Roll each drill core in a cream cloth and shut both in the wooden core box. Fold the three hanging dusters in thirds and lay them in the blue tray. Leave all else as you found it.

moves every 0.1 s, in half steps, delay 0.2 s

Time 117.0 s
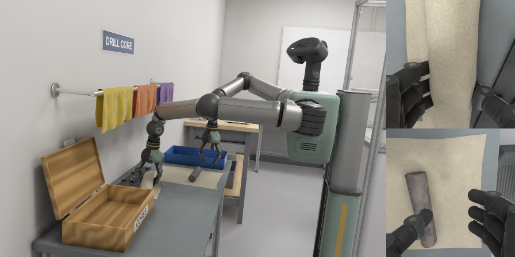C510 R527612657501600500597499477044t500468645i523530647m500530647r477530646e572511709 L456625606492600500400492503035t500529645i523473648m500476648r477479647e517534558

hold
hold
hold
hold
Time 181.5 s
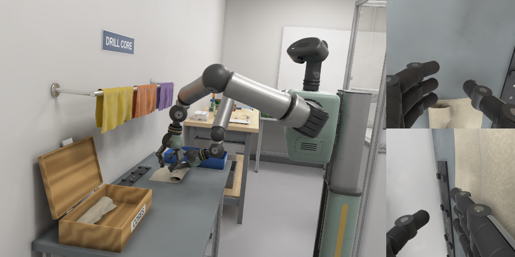C510 R483622659412542521541591491030t500464642i523509655m500512656r477509656e553521688 L478605598487599503403487522030t500525645i523477647m500477646r477477646e518507534

R490504503502498508500
R488506503
R488506505
R488504503502500504500
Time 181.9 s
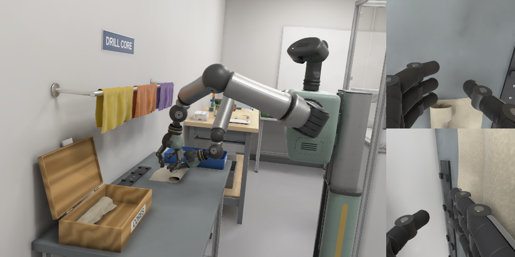C510 R481622659410539521538592491028t500464642i523509655m500510656r477509656e554523690 L478605598487599503403487522030t500525645i523477647m500477646r477477646e518507534

R488504503
R488504503
R490504503
R488504503500500504500
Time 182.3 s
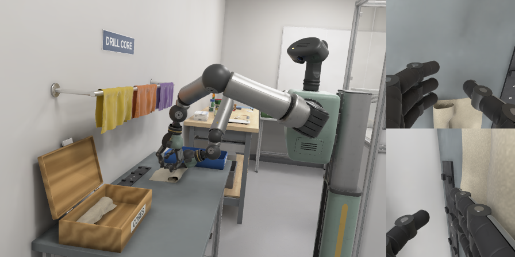C510 R477622660410538521537593491029t500464642i523509655m500511656r477509656e554524691 L477605598487599503403487522030t500525645i523477647m500477646r477477646e518507534

R488504503
R488504505
R488502505502498502500
R488502503502498504500
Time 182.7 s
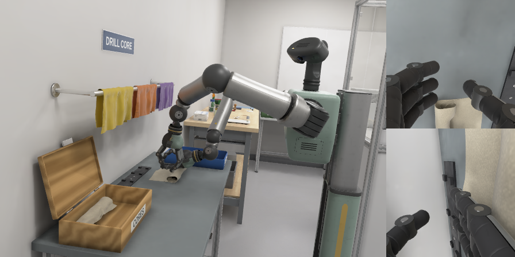C510 R474623660410537522536593491030t500464642i523509655m500512656r477509656e554525691 L478605598487599503403487522030t500525645i523477647m500477646r477477646e518507534

R488502503
R488504505
R488504503502500502500
R488502503
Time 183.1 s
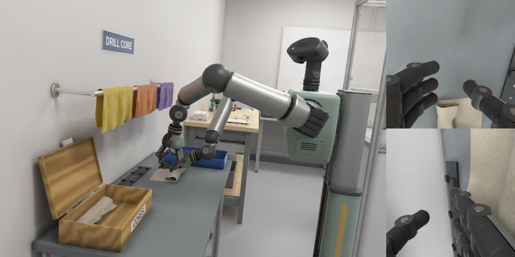C510 R471623661409536521535593491031t500464642i523509655m500513656r477509656e554527691 L478605598487599503403487522030t500525645i523477647m500477646r477477646e518507534

R488502503502500504500
R486502503
R488502503
hold
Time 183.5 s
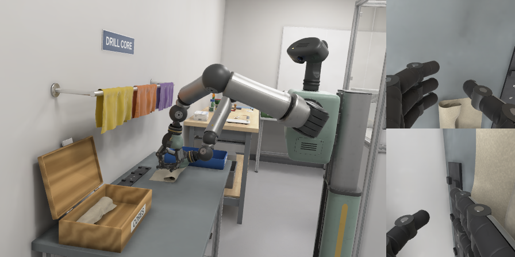C510 R468623662409534522534594492031t500465642i523509655m500513656r477509656e553528690 L478605598487599503403487522030t500525645i523477647m500477646r477477646e518507534

hold
hold
R508486498e505502510
R516476497e514500525
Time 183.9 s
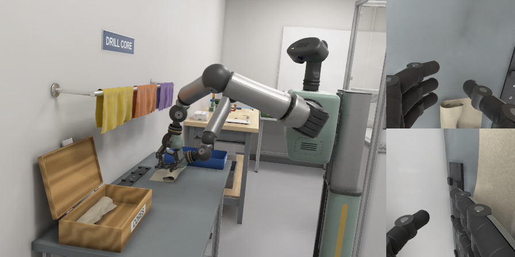C510 R466624662409534522534594492031t500464642i523509655m500514656r477509656e553528690 L478605598487599503403487522030t500525645i523477647m500477646r477477646e518507534

R524474495500498500500e518502531
R531478492498498498500e522506535
R531484492498500498500e520510531
Re509504513
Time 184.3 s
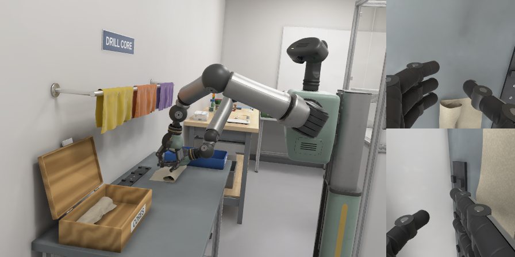C510 R470620662409535521534594492032t500464642i523509655m500514656r477509656e556528695 L477605598487599503403487522030t500525645i523477647m500477646r477477646e518507534

hold
hold
R512492495500500498500
R526488494500500494500
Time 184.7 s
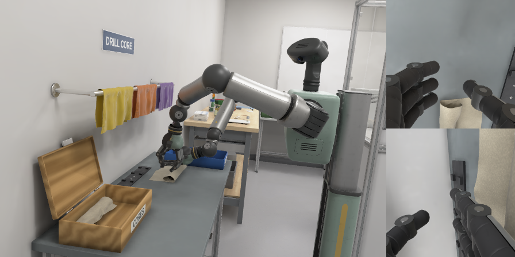C510 R473618661409536521535593492032t500464642i523509655m500514656r477509656e559529699 L478605598487599503403487522030t500525645i523477647m500477646r477477646e518507534

R537486492498500494500
R541488490498500494500
R539492490
R535498492498500496500
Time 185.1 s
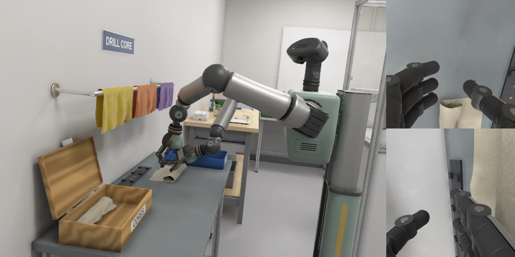C510 R478616660411540521539592491032t500464642i523509655m500514656r477509656e562529703 L478605598487599503403487522030t500525645i523477647m500477646r477477646e518507534

R529510492
R520518495
R512512497
R504502498
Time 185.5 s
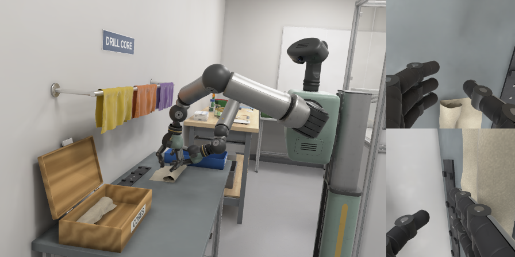C510 R485618658412542520541591490032t500464642i523509655m500514656r477509656e564530706 L478605598487599503403487522030t500525645i523477647m500477646r477477646e518507534

R502500498
hold
hold
R502502498
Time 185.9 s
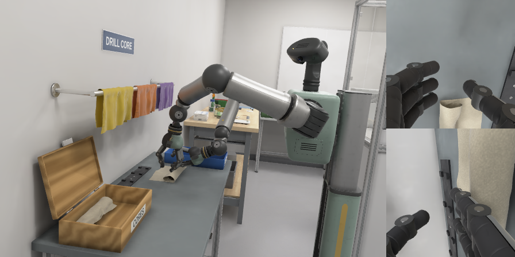C510 R486619658412542520541591490032t500464642i523509655m500514656r477509656e563530705 L478605598487599503403487522030t500525645i523477647m500477646r477477646e518507534

R502504498
R502506500
R502506500
R502508500
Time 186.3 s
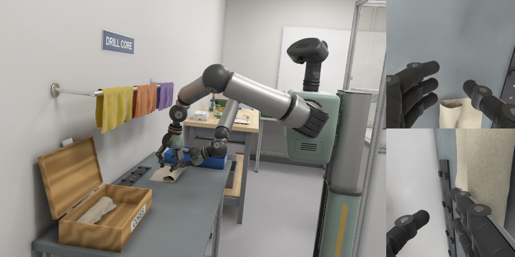C510 R486620658412542520541591490032t500464642i523509655m500514656r477509656e563530704 L478605598487599503403487522030t500525645i523477647m500477646r477477646e518507534

R502508500
R502506500
hold
hold
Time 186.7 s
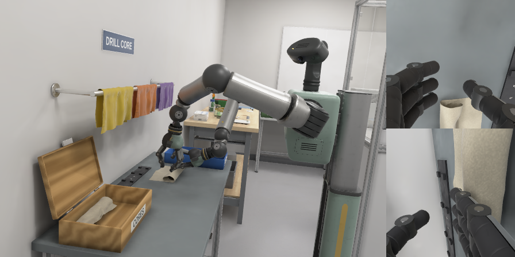C510 R486621658412542520541591490027t500464642i523509655m500509655r477509656e562530703 L478605598487599503403487522030t500525645i523477647m500477646r477477646e518507534

R500504500
R494504502502500498500
R490504501
R488506503t500499501
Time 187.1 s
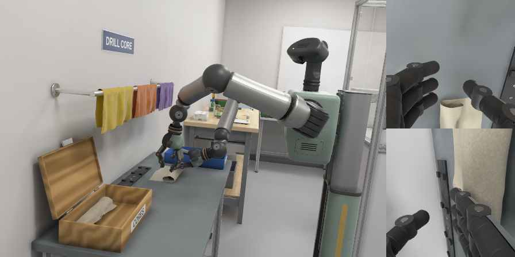C510 R485621658412542520541591490026t500464642i523508655m500508655r477508655e562530703 L478605598487599503403487522030t500525645i523477647m500477646r477477646e518507534

R486506503500500500500
R486506505
R486506505
R486506505
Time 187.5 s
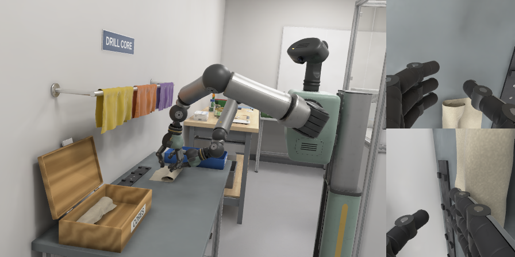C510 R482621658412542521541591491026t500463643i523508655m500507655r477507655e562532703 L478605598487599503403487522030t500525645i523477647m500477646r477477646e518507534

R486506505502500500500
R488506503502500502500
R488506503
R488506505
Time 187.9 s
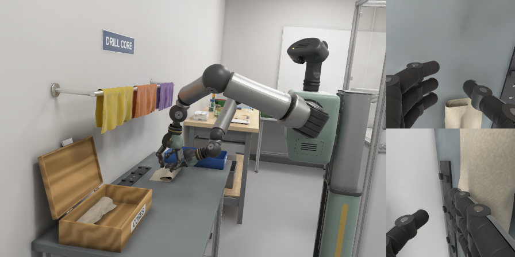C510 R478622659412542521541591491026t500463643i523508655m500507655r477507655e561532702 L478605598487599503403487522030t500525645i523477647m500477646r477477646e518507534

R488506505
R488506505502500502500
R488506505
R488506505
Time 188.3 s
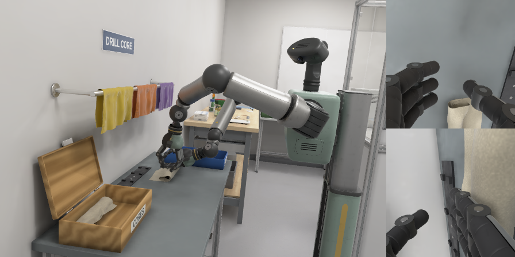C510 R475622660411541521540591491026t500463643i523508655m500507655r477508655e560532701 L478605598487599503403487522030t500525645i523477647m500477646r477477646e518507534

R486506505500500502500
R486506505
R488506505502498502500
R488506505
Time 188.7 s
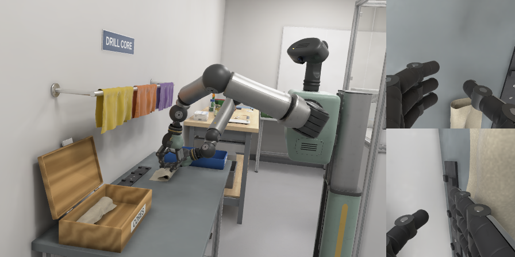C510 R471622661411540521539592491026t500463643i523508655m500507655r477508655e559532700 L478605598487599503403487522030t500525645i523477647m500477646r477477646e518507534

R488506505502500502500
R486506505502500504500
R486506505
R488506505
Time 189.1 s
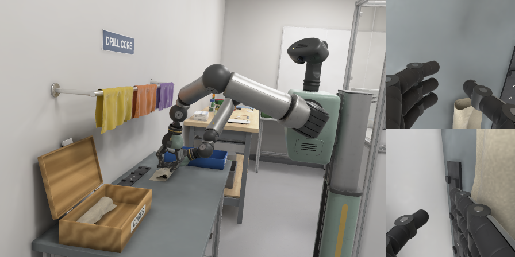C510 R468622662410539522538592491027t500463643i523508655m500508655r477508655e558533699 L478605598487599503403487522030t500525645i523477647m500477646r477477646e518507534

R488504505502500502500
R488504505502500504500
R488506505
R488506505
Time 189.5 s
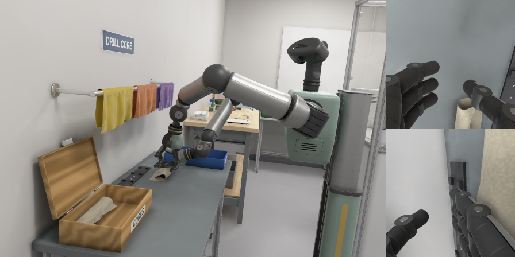C510 R465622663410538522537593491028t500463643i523508655m500509655r477509656e557533697 L478605598487599503403487522030t500525645i523477647m500477646r477477646e518507534

R488504505502498502500t500501499
R486504505502498504500
R486504505
R488504505502500504500
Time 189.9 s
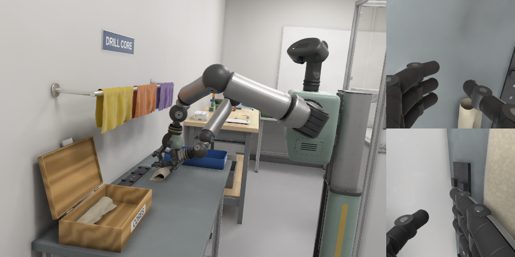C510 R461622663409536521535593492028t500464642i523508655m500510656r477509656e556534696 L478605598487599503403487522030t500525645i523477647m500477646r477477646e518507534

R488504505
R488504505
R488504503502500504500
R486504503
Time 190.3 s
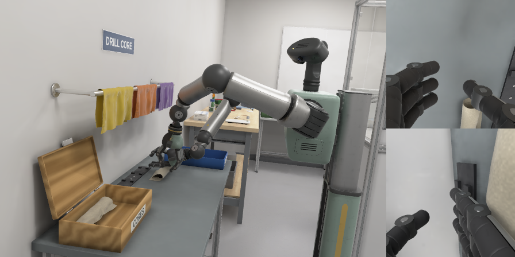C510 R457622664409535522534594492029t500464642i523508655m500511656r477509656e555534694 L478605598487599503403487522030t500525645i523477647m500477646r477477646e518507534

R486504505
R488504505502498502500
R488502505502498504500
R488502503502500504500
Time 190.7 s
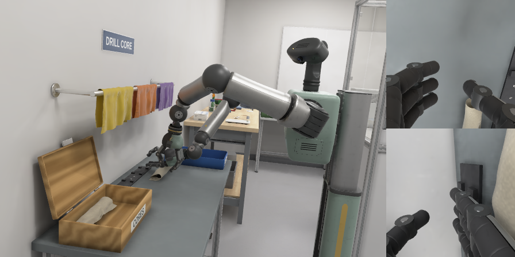C510 R454623665409534522533594492030t500464642i523508655m500512656r477509656e554536693 L478605598487599503403487522030t500525645i523477647m500477646r477477646e518507534

R488502503
R492502502
hold
hold
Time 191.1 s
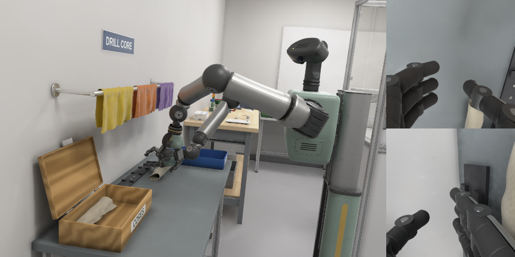C510 R451623666408533522532595493031t500464642i523508655m500513656r477509656e554537691 L478605598487599503403487522030t500525645i523477647m500477646r477477646e518507534

R504502500
hold
R498504502500498502500
R492504503
R490504503502500504500
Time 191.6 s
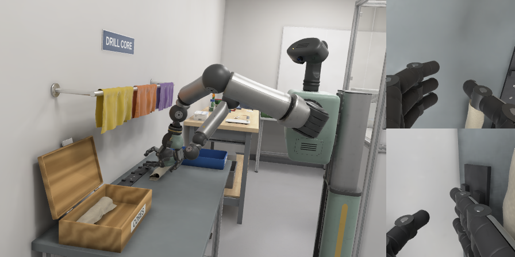C510 R451623666408532522532595493031t500464642i523508655m500513656r477509656e553537691 L478605598487599503403487522030t500525645i523477647m500477646r477477646e518507534

R490504503502500504500
R490506503
R490506503
R490504503
